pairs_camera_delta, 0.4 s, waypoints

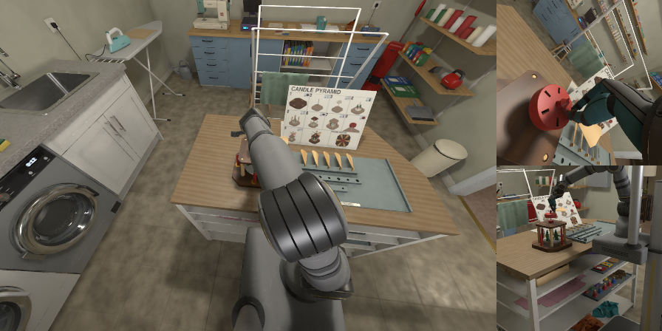R 64 -113 668, 19 52 83, 24 -85 47, 0, tips 13 30 105, 14 43 106, 5 38 53. Base. Camera 708, 0 -58 -81

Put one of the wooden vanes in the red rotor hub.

position x=+0 y=+0 z=+0 grip=+9 thumb thumb_x=+0 thumb_y=-6 thumb_z=-1 index index_x=-2 index_y=+14 index_z=+0 middle middle_x=+0 middle_y=-1 middle_z=+4 | base forward=+0 left=+0 turn_left=+0.0
